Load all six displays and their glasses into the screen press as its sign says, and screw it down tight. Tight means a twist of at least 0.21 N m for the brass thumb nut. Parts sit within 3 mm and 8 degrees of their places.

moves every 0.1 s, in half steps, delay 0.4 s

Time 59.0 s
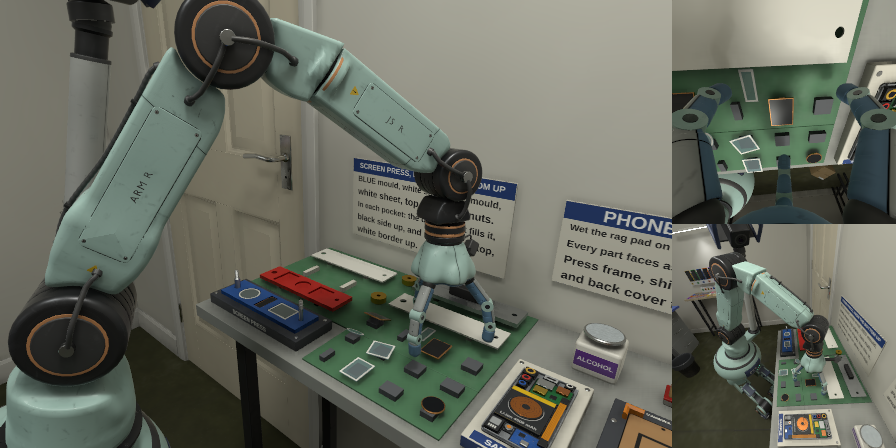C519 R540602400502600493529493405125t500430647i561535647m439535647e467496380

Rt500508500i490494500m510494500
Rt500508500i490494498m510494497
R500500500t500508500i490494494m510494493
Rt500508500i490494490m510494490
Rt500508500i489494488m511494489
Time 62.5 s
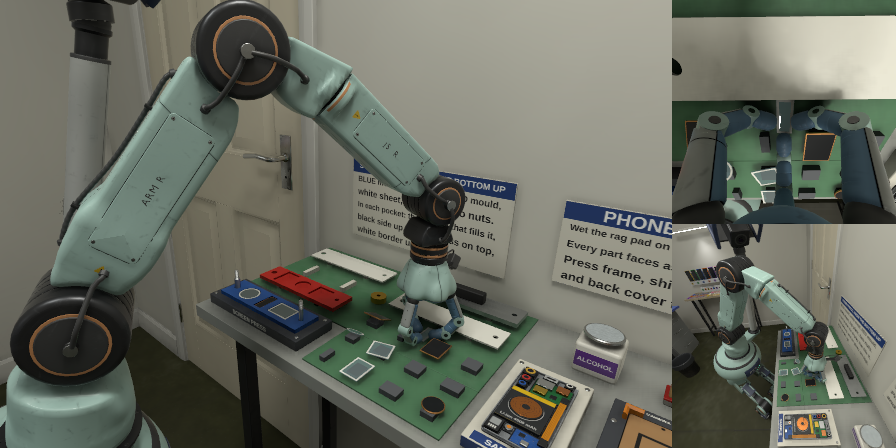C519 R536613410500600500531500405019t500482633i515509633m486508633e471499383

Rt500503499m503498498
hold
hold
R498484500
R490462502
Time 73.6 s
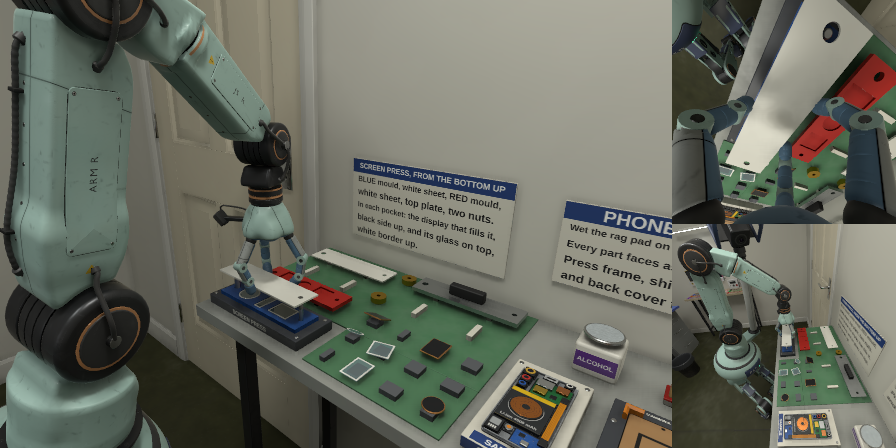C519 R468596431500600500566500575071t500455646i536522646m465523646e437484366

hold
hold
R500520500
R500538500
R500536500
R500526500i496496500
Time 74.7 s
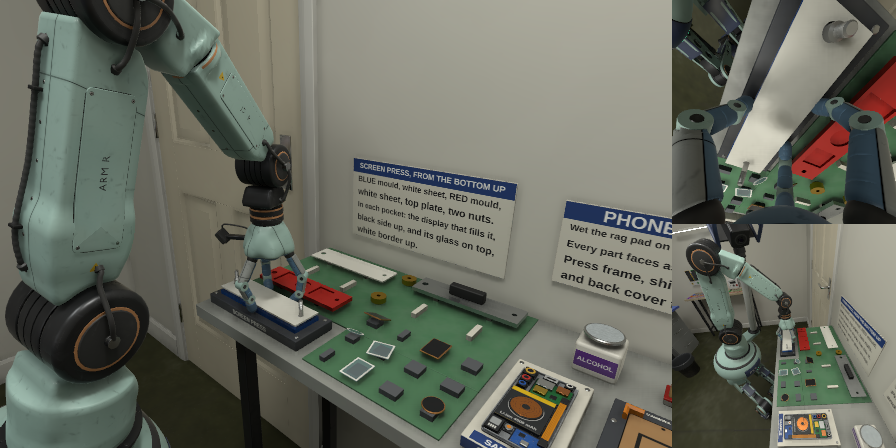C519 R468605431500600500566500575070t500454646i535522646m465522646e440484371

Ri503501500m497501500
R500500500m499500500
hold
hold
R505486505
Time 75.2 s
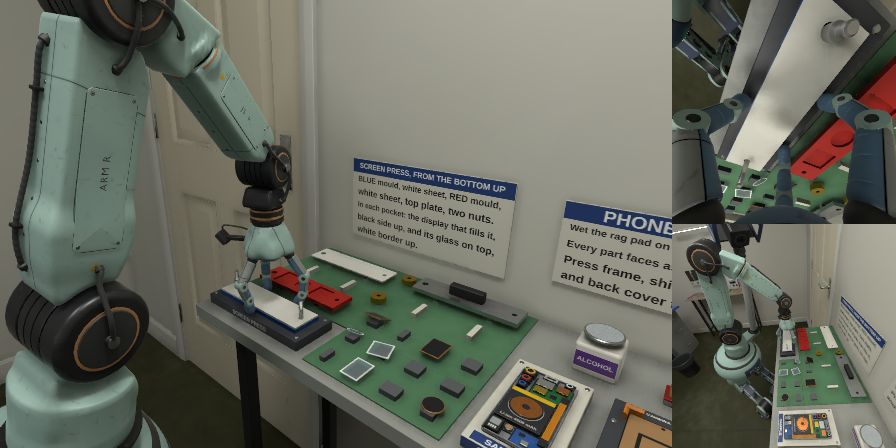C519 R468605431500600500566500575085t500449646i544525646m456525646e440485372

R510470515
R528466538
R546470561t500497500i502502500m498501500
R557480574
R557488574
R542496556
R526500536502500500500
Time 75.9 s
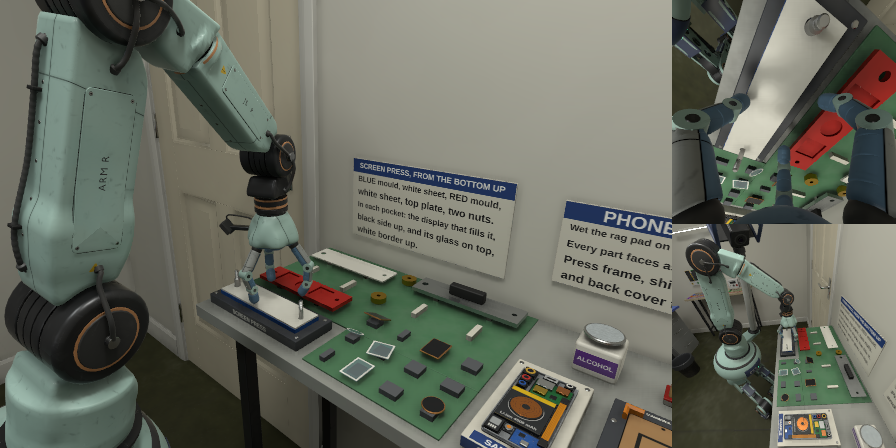C519 R471600435501600500566500575086t500449646i544525646m456525646e441485372

R513500516
hold
hold
hold
R500516498
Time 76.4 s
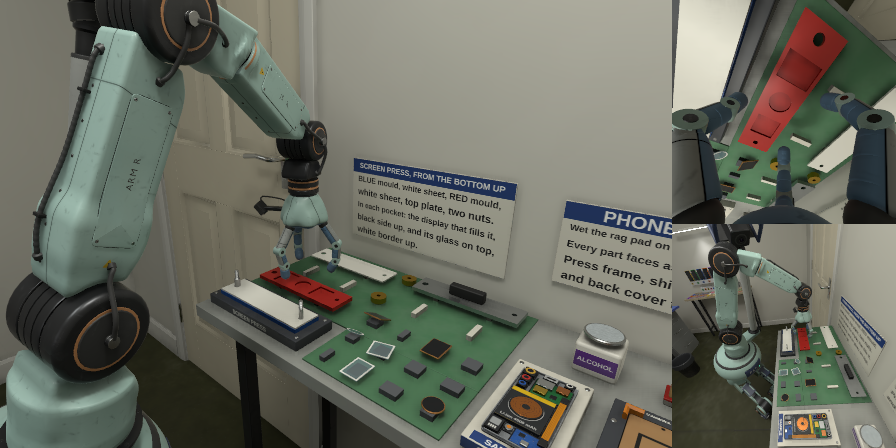C519 R483597451500600500566500575091t500446646i546527646m454526646e449489386

R502530498
R502538498
R500538500
R500534500
R500528500
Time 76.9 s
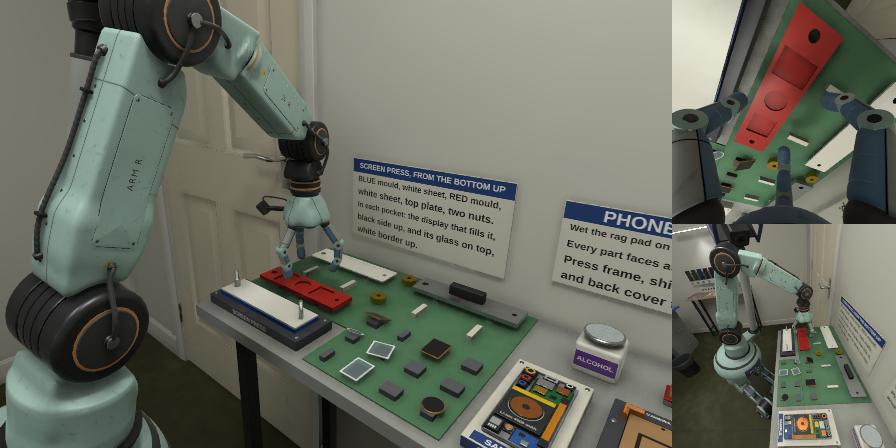C519 R484598452500600500566500575091t500446646i546527646m454526646e449489386

R500516500
hold
hold
Rt500505500i495497500m505497500
hold
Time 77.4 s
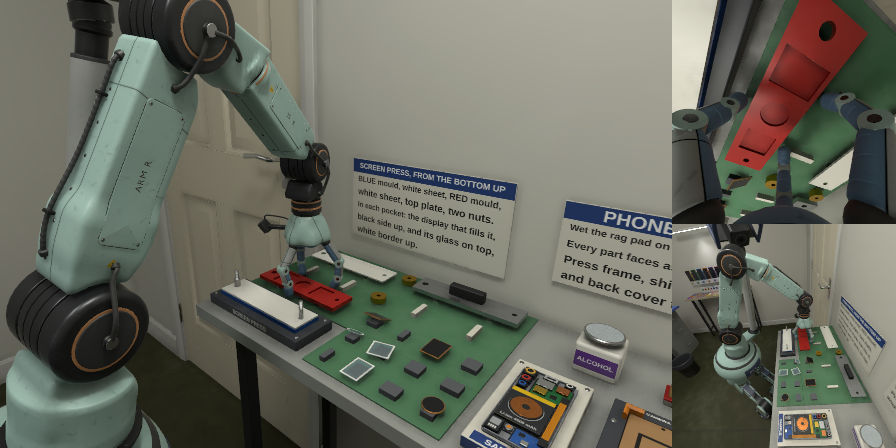C519 R484608452500600500566500575091t500446646i546527646m454526646e452491390

Rt500505500
Rt500505500i496497500m504497500
R500500500t500502500i498498500m502499500
Rt500505500i494496500m506496500
Rt500508499i491494499m510494499
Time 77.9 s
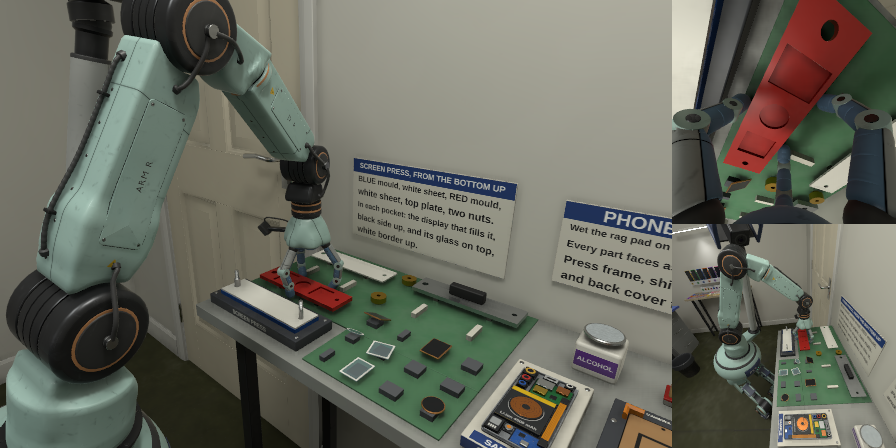C519 R484608452500600500566500575082t500450646i542525646m458524646e452491391

hold
Rt500511499i491494499m509493499
Ri494494499m506493499
Ri495493499m504493499
R500496500i497493499m504492499
R498478498
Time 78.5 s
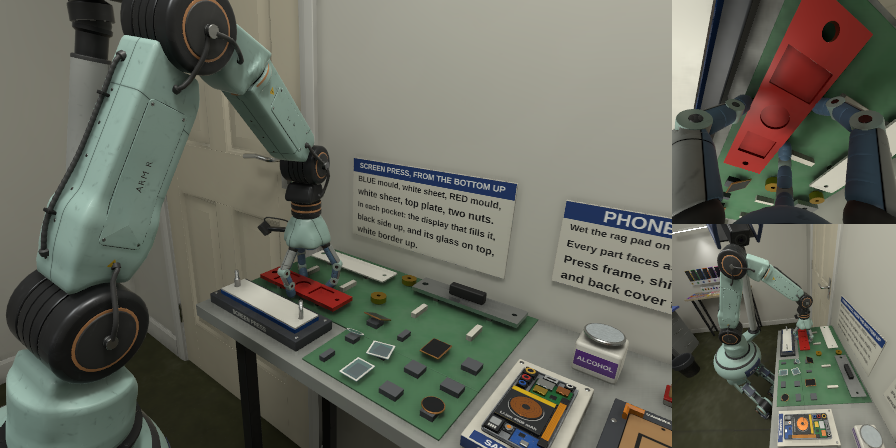C519 R484608452500600500566500575073t500452647i537523646m464522646e452491391

R495456493
R479436473i498492499m503492498
R461426450
R446440430
R438464421m502492499
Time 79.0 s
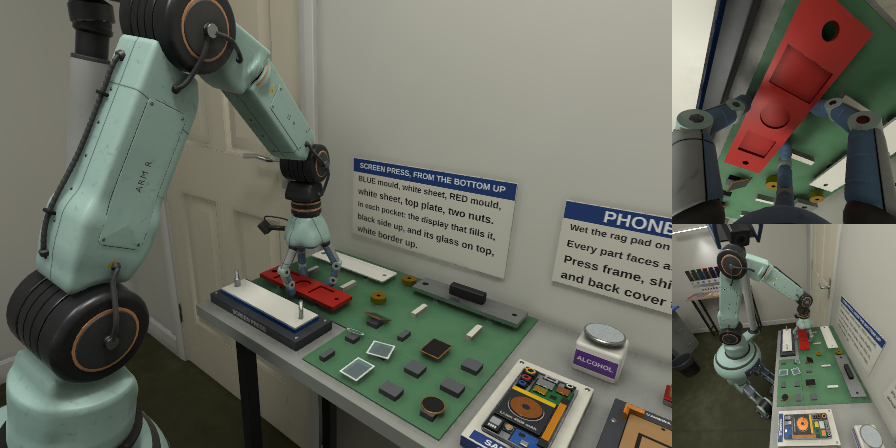C519 R484606452500600500566500575070t500452647i534522646m466522646e451491390

R449484433
R467494457i498493499m501491499
R482500479
hold
hold
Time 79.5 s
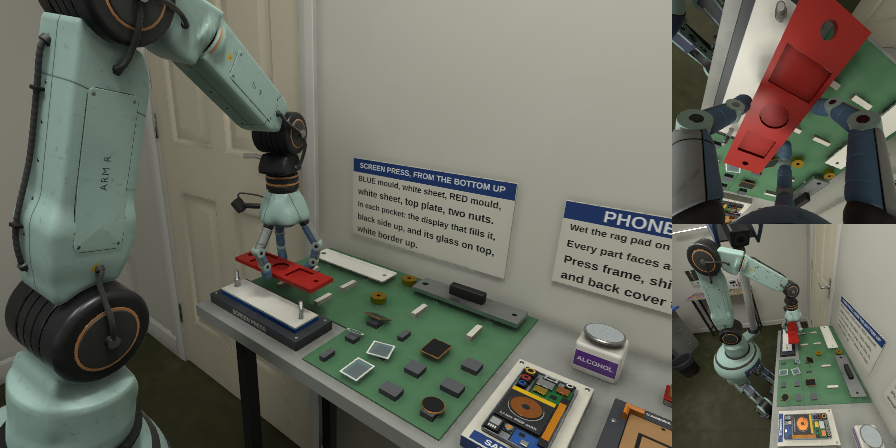C519 R474592439501600501566499575070t500452647i535521646m466521646e439484370

hold
R502510500500498502500
R502522502
R502520502
R500512500
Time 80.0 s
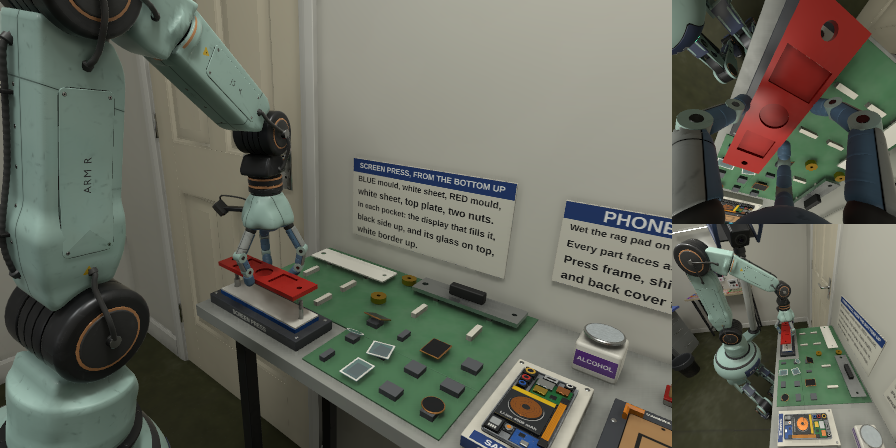C519 R468591431500600500566500575071t500452647i535521646m465520646e436483364

R498508498
R500508500
hold
R500500500
hold
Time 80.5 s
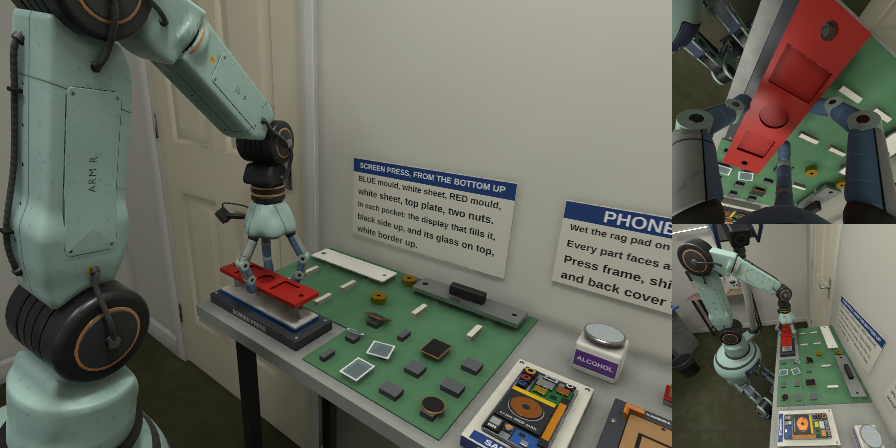C519 R469595432500600500566500575071t500452647i535521646m465520646e437484366

hold
R500520500
R500538500
R500538500
R500526500t500508499i499495500m502495500
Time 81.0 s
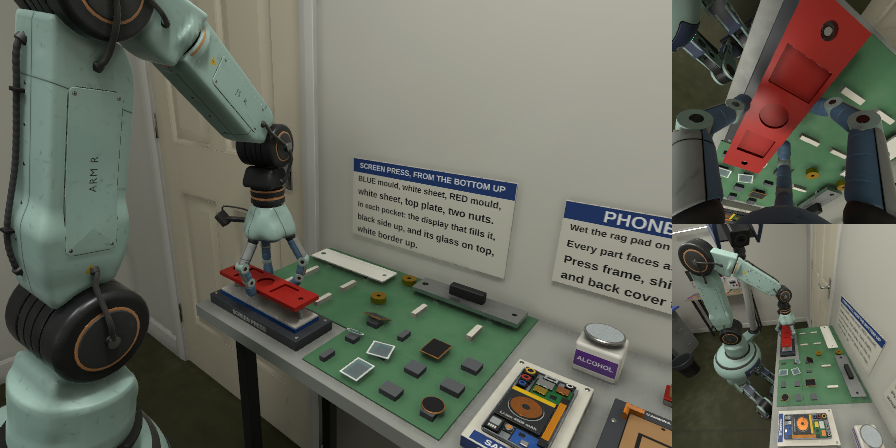C519 R468596431500600500566500575071t500452647i535521646m465520646e437484367

R500512500t500503500i500498500m500498500
Rt500499500i501501500m499500500
Rt500497500i503502500m497501500
Rt500495500i505502500m495502500
hold
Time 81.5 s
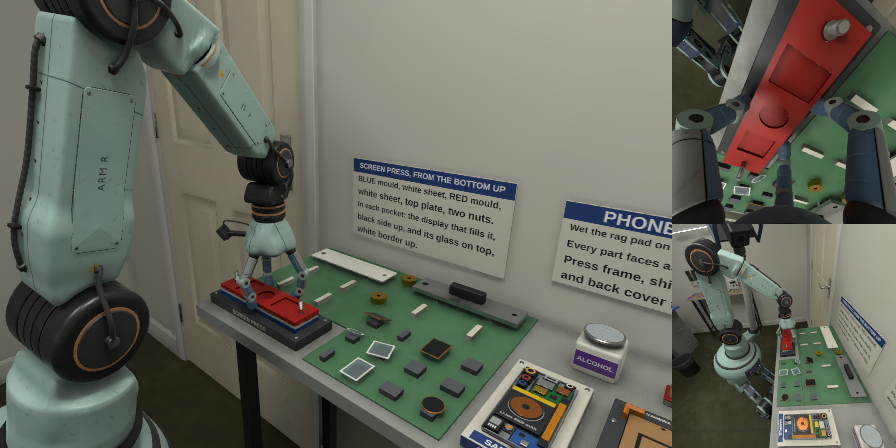C519 R468603431499600500566500575071t500452647i535521646m465520646e440484371

Rt500499500
Rt500502500i505502501m496503501
Ri505502500m495503500
Ri504502500
hold
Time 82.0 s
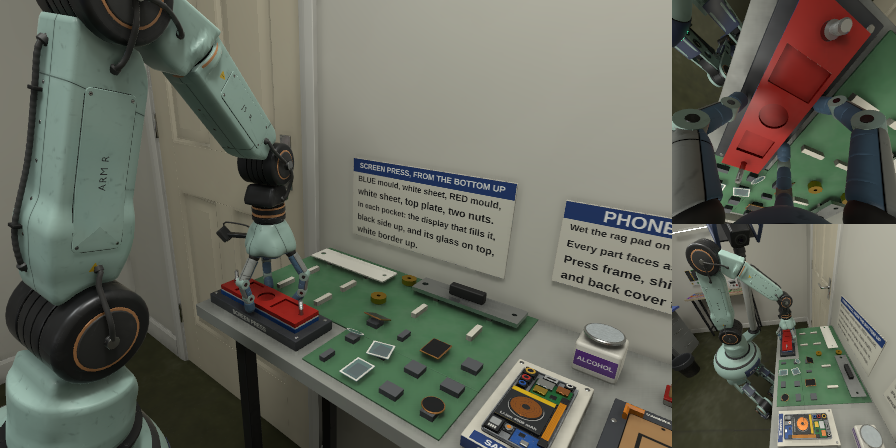C519 R468604432500600500566500575080t500446647i539523646m461522646e440484371

hold
R506482497i501501500
R515462492
R543452479500502500500
R571454464498504500500t500505499i495497500m505497500
R596464454498506500500t500511496i490494495m510494495
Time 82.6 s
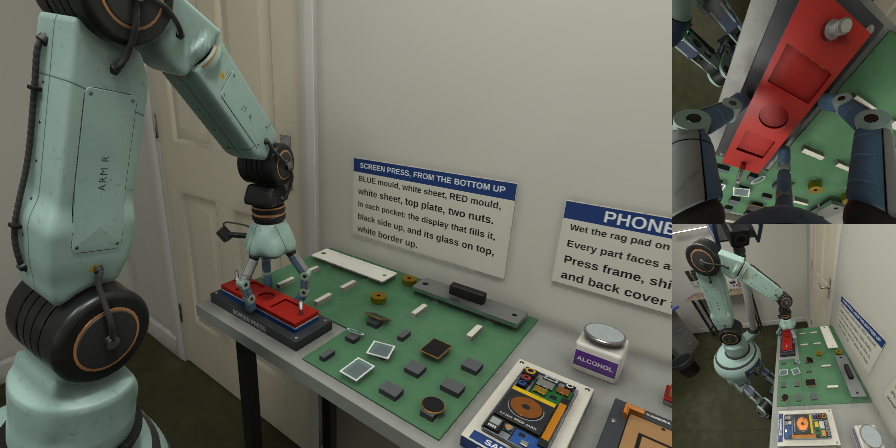C519 R468604432500600500566500575087t500448647i544525647m456526646e440484371

R607476448500506500500t500512494i490494494m510494494
R613486445500506498500t500511491i489493488m511493488
R613494445498506498500t500509491i495497494m505497494
R613500445498506498500t500504495i496498494m504498494
R611506445498506498500i497499496m503499496
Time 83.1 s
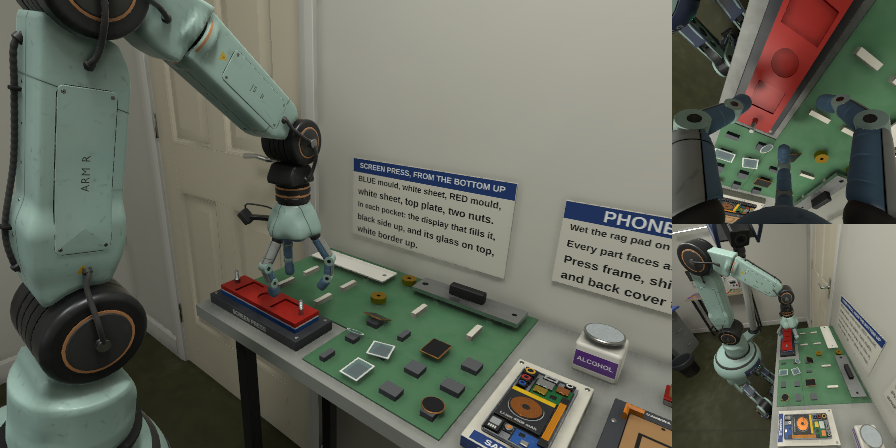C519 R483593424499600500568500574077t500453646i540523646m460523645e437484367

R611512445497506496500
R611518445499506496500t500501498
R601532451500506498500t500503497
R586544458t500502500i498498499m502498499
R555546475498502498500t500503501i495497498m505497498
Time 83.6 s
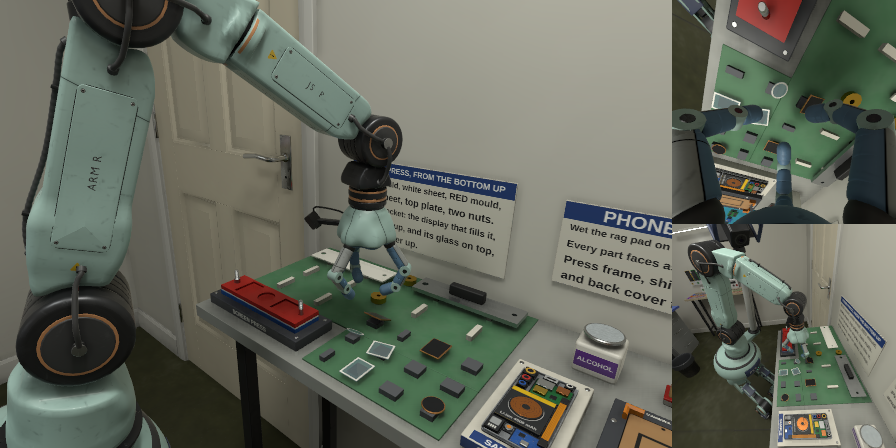C519 R513591410498600501572501570051t500466636i529517634m471517634e447486374

R525540490t500501499i501500500m499500500
R508524497t500500499i502501501m498501501
Rt500499498
hold
hold
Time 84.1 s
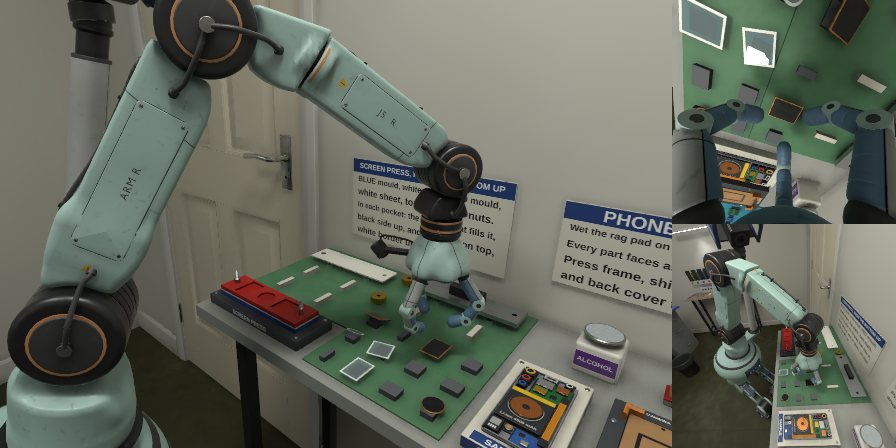C519 R537600398499600500574501567045t500468635i525515632m475515632e465494377

hold
R500520502i499500500
R500540502t500502500i497498499m503498499
R502542502t500500501i500499500m501500500
R500532500t500502500i497498499m503498499
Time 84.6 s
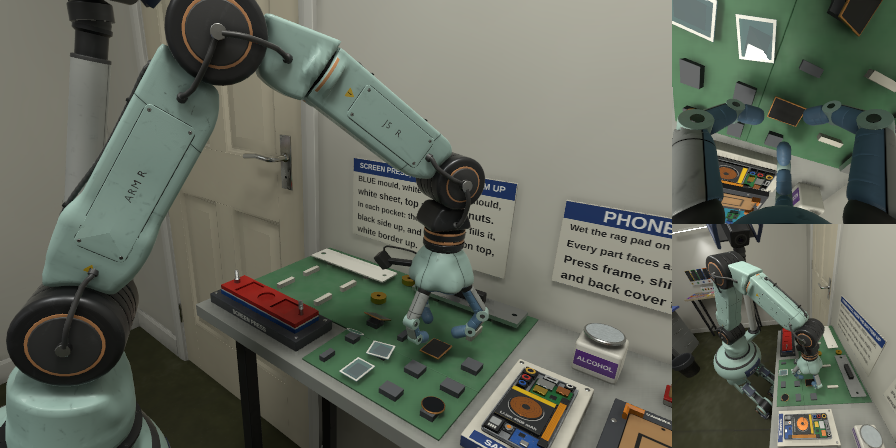C519 R538603398500600500574500567047t500468632i527516633m473516632e466495378

R500516500t500499500i501500500m500500501
R500506500t500501499i497499499m502498499
Ri501501501m499501501
Rt500504500i496498501m504498500
hold
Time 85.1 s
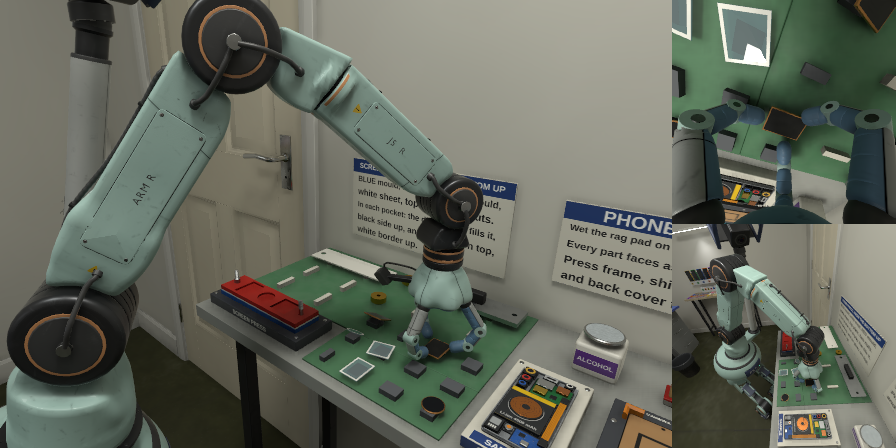C519 R538610398500600500574501567044t500469633i526515632m474515632e470498379

Rt500506500i496497500m504498500
Ri500500499m499500500
Rt500499500i498499499m501499499
Rt500501499i495498498m505497498
Rt500500499m505498498
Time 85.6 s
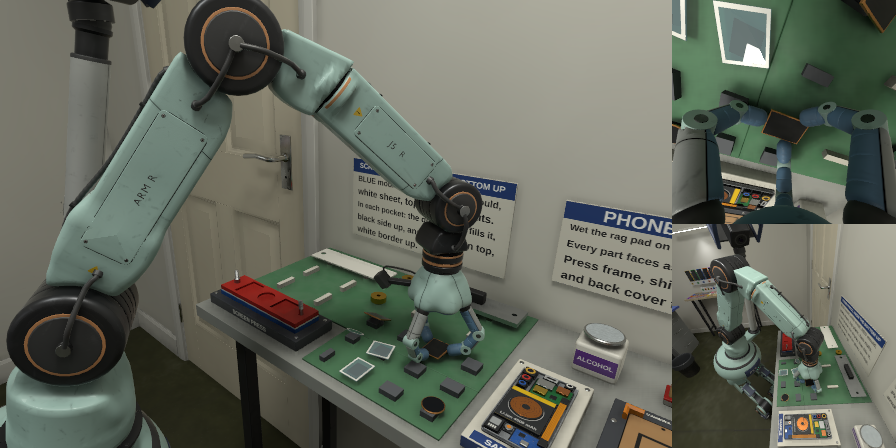C519 R538611398500600500574500567040t500471632i524514633m476514632e470498379

Rt500501499
hold
Rt500501500m504499499
hold
R500498500
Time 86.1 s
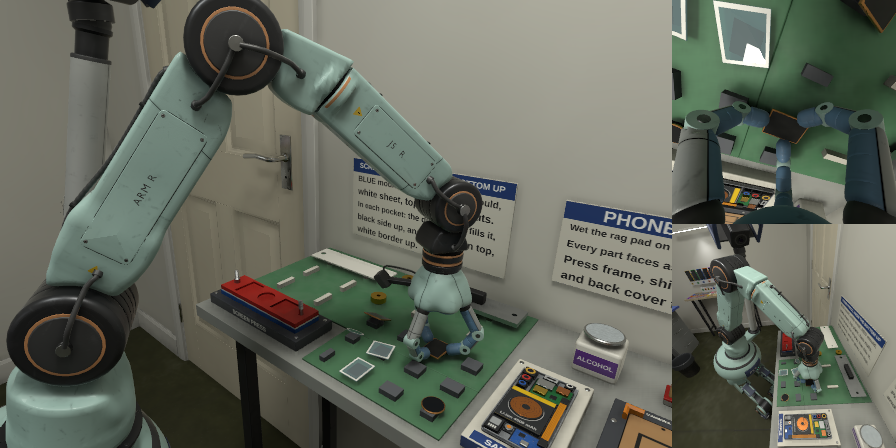C519 R538611398500600500574500567035t500474632i522512632m478512632e470498379

R496482501
R489464506
R464448518
R436440531
R412450543
R397466549
R393480552
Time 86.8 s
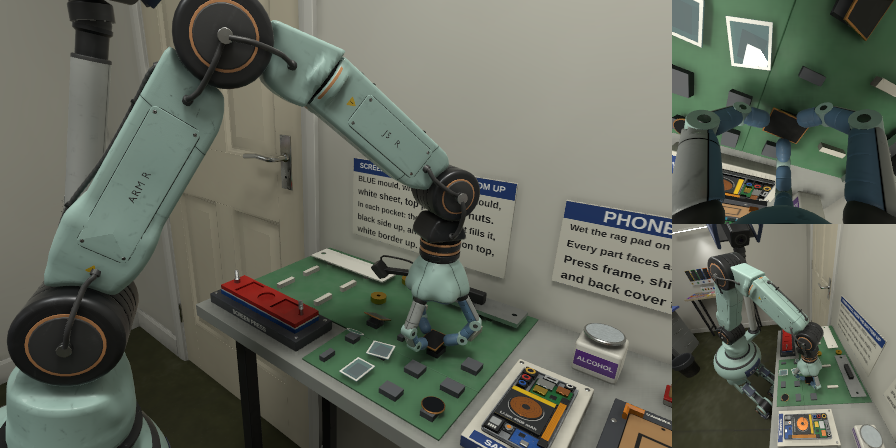C519 R536606399500600500574500567035t500474632i522512632m478512632e468496378

R391488552
R389494553
R387498553
R389500555502502502500
R389502555
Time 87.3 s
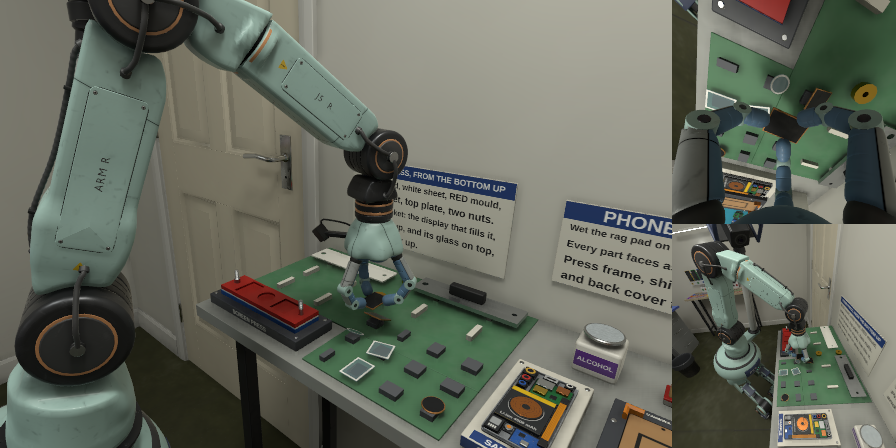C519 R511595411501600499574500567035t500474632i522512632m478512632e448487375

R389504553
R391506554
R395508552
R406512546
R431516534
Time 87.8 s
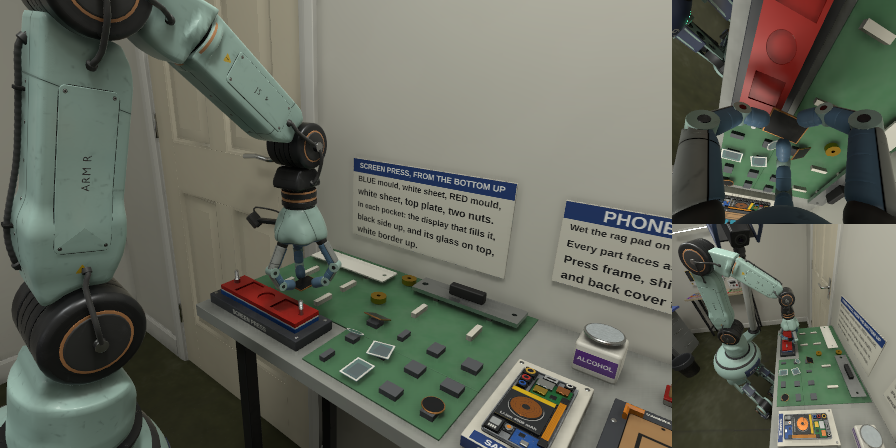C519 R481595425501600500575499566035t500474632i522512632m478512632e437484368

R459518521
R480512511
hold
hold
hold
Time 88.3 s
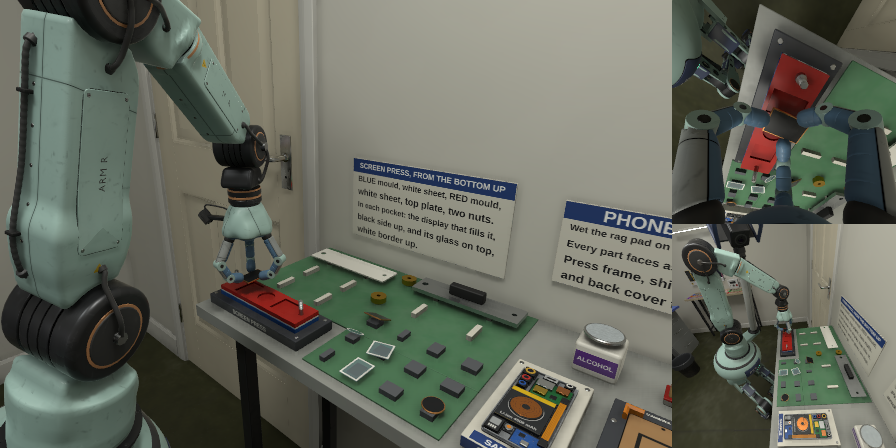C519 R457598436501600500575500566035t500474632i522512632m478512632e439484368

R502512498500496502500
R502522498500492502500
R502524498500494500500
R500518498i497499499m503499499
R500510498i499500500m501500500
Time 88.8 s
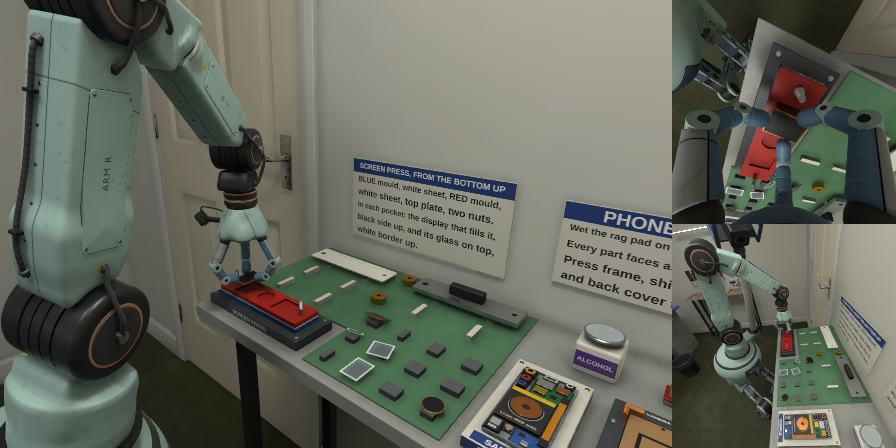C519 R455599437500600500575500566035t500474632i522512632m478512632e439484369

R500504500t500499500i501501500m499501500
R500502500500498500500t500496500i503502500m497502500
R500500500i504502500m496502500
hold
Ri502501500
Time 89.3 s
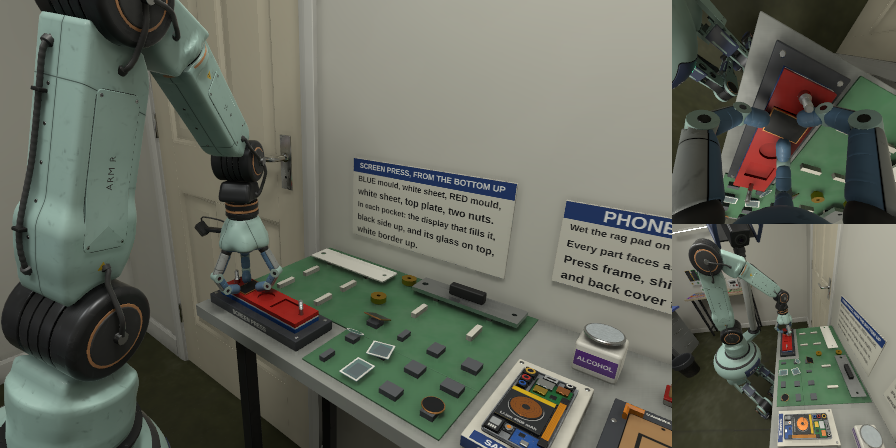C519 R455604437500600500573500569035t500475632i522512633m478512633e440485372

Ri501501500
Rm500501500
hold
Rt500500501
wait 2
R507482493
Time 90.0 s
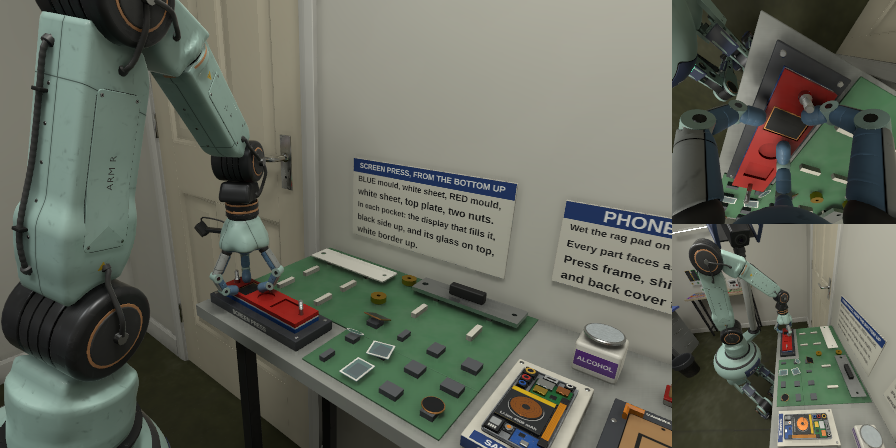C519 R455604437500600500572500569044t500470632i526514633m474515633e440485372

R517464483
R544460456500502500500
R568466430t500498500i502501500m498501500
R581478414500502498500
R586488407498502498500i501501500
R590494406498502498500
R592500406498502498500
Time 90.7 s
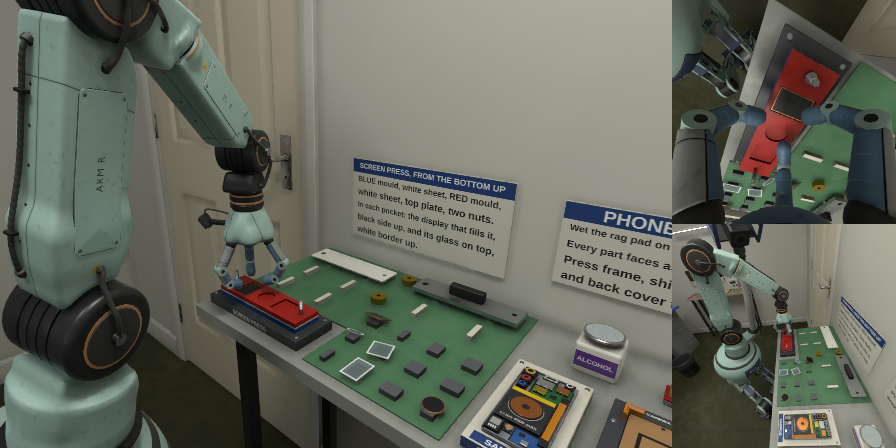C519 R460598432500600500572500569044t500470633i526514633m474515633e437484365

R594504404498502498500
R590510406498502498500
R587518411498502498500
R576528421498502498500
R552534445
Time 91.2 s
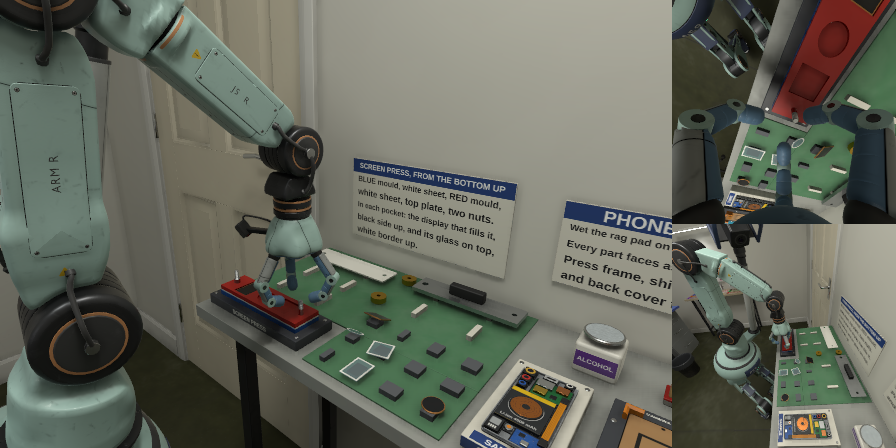C519 R481594410499600501573500568048t500468633i527516633m472516633e428482362

R527536469
R510524488
hold
hold
hold
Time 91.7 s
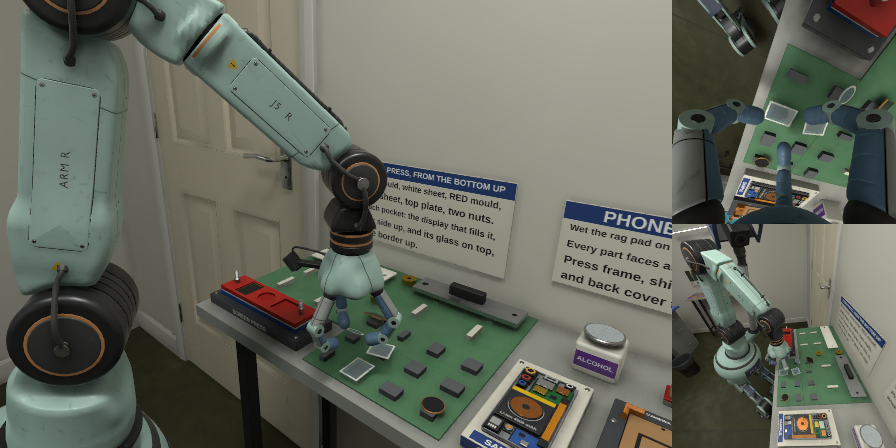C519 R503599388499600501575500567048t500468633i527516633m472516633e438484370

R502520500
R502538498
R500540498
R500532500
R500518500
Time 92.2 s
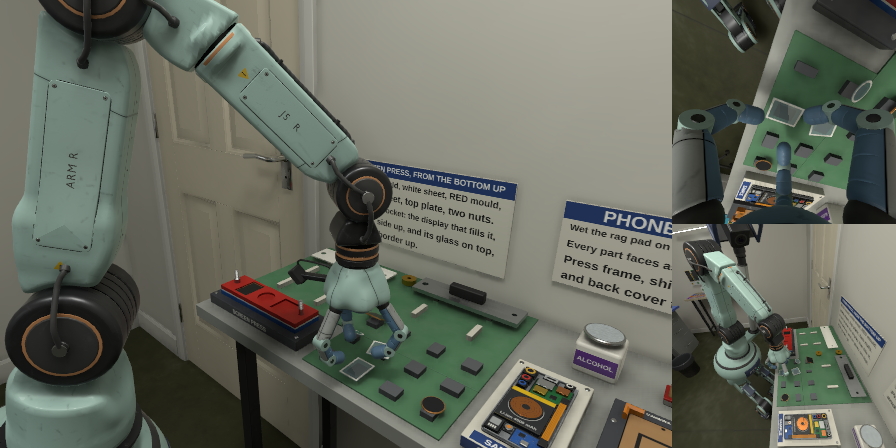C519 R506603385500600500575500567048t500468633i527516633m472516633e440484371

R500506500
hold
Rt500504500i495498500m504498500
hold
Ri495497500m505497500
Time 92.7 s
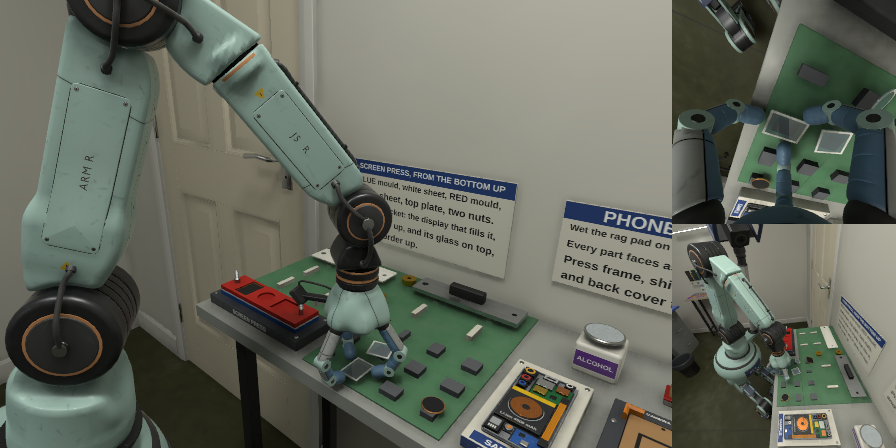C519 R506611385500600500575500567048t500468633i527516633m472516633e447486372

Rt500506500i496497500m505497500
Rt500506500i500499500m501500500
Rt500501499i499499499m501499499
Rt500501498i495498497m505497497
hold
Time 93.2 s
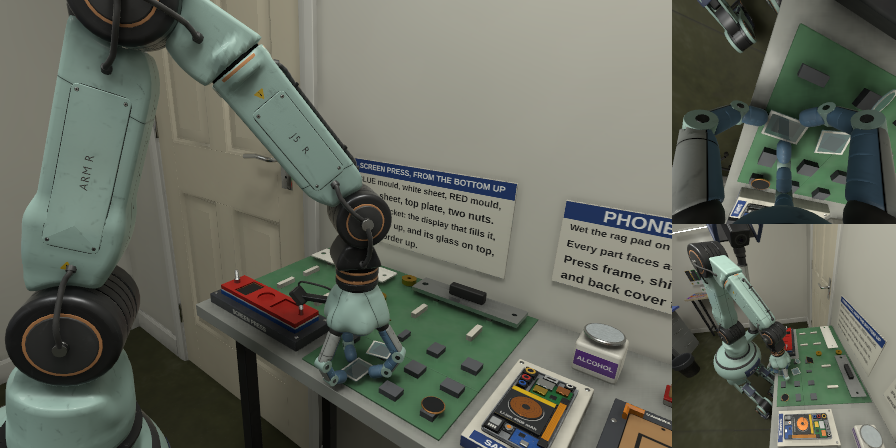C519 R506611385500600500575500567039t500472633i523513633m476514633e447486372

hold
Rm504499499
Rt500501500
hold
hold
R498478502
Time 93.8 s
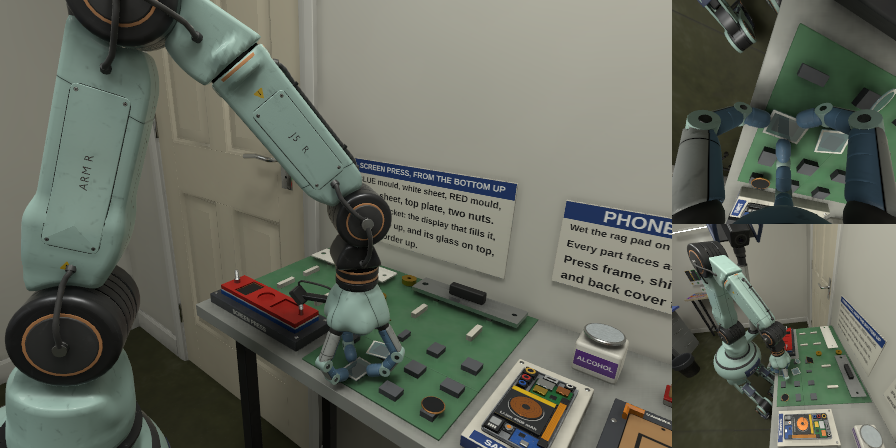C519 R506611385500600500575500567033t500475632i521511631m478511631e446486372

R493454509
R471434531t500501500i497499500
R446428555
R425448577
R412474591t500502499i496499499m504499499
R407492598i496498498
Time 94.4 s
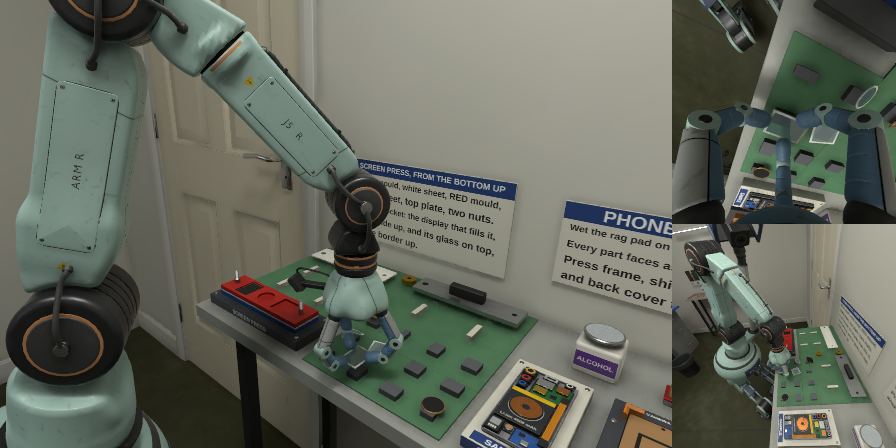C519 R505604387500600500575500567033t500476632i521511631m478511632e443485371

R405498601
R405500599m504498498
R405502599
R408508596
R415512591t500502499
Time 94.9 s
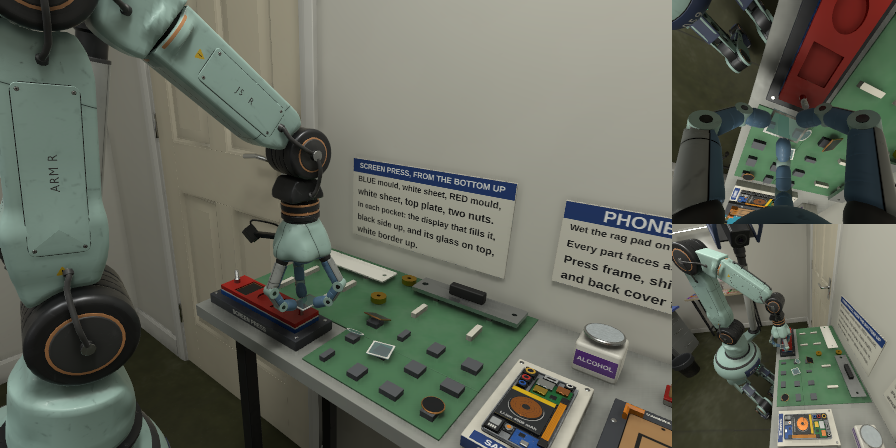C519 R485595406501600499575500567032t500476632i521511632m479511632e429482362

R434518567
R460522541
R483516519
Ri496499499m504499499
R498502500i497499499
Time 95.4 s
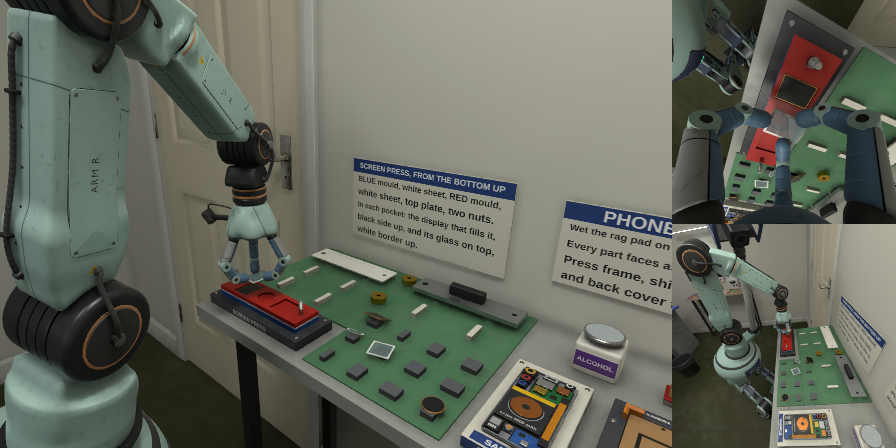C519 R459596434501600499575500567032t500476632i521511632m478511632e437484365

hold
hold
hold
R500510498500494500500
R502522498500488500500
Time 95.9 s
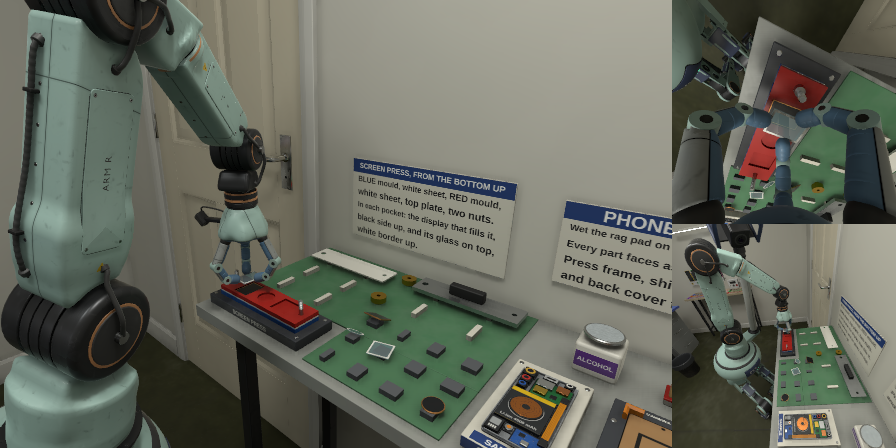C519 R455599437500600500575500567032t500476632i521511632m479511633e439484369

R502524498500490500500
R500518498500494500500
R500510498t500501500i498500500m502500499
R500504500t500498500i501502500m499502500
Rt500496500i503503500m497503500
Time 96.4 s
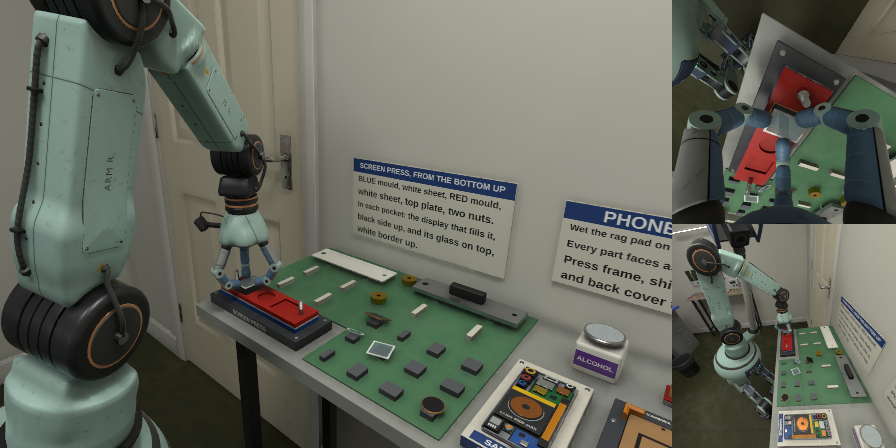C519 R455601437500600500572500570032t500476632i521511632m479511633e440484371

Ri504503500
hold
hold
hold
hold
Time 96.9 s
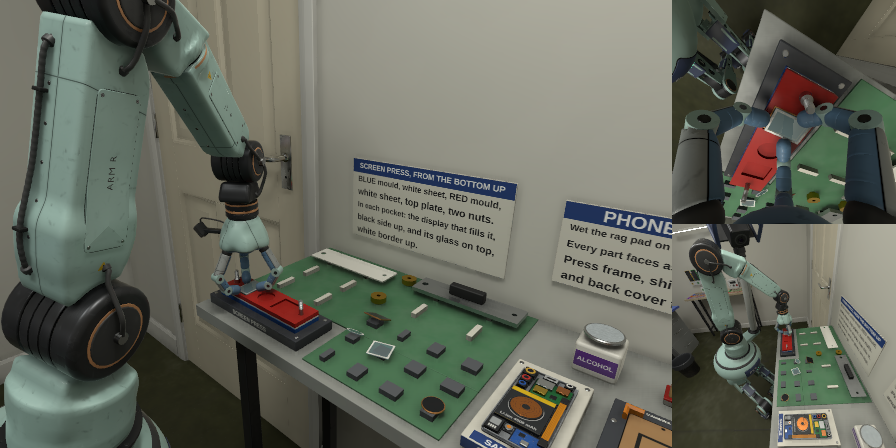C519 R455604437500600500570500572037t500473632i522513632m477513633e440485372

hold
R512486500496506499500
R526474498492512499500t500496500i503502500m497502500
R534486497489516498500
R536504496489518498500
R522514496491512497500
R505516495
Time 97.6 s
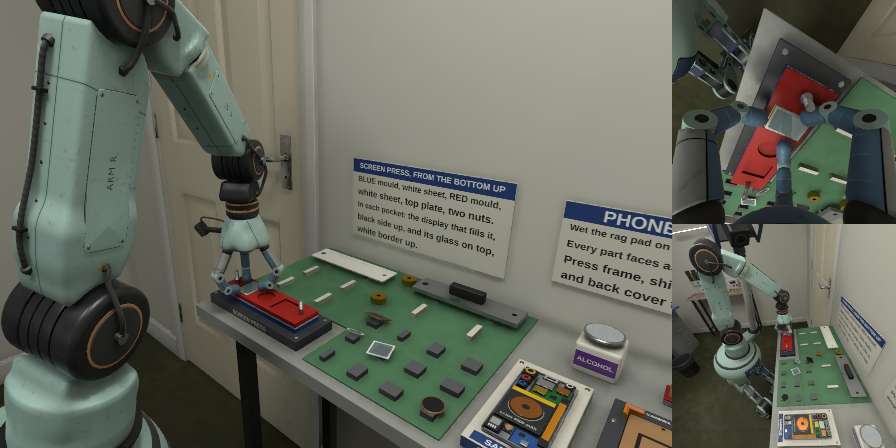C519 R456602437500600499571501570040t500472632i525514632m476514633e440485372

R495508495
R493502493
hold
R498500498
hold
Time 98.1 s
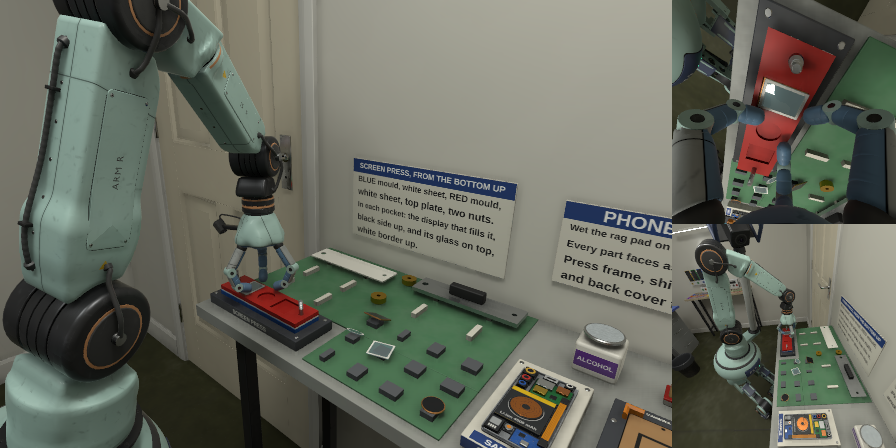C519 R463603436501600491578505562047t500468632i527516633m473516633e442485376

hold
R507484493500502500500
R519468481502506500500
R542464457502516500500
R566470434502524498500t500504500i496498500m504498500
R580478420502528498500
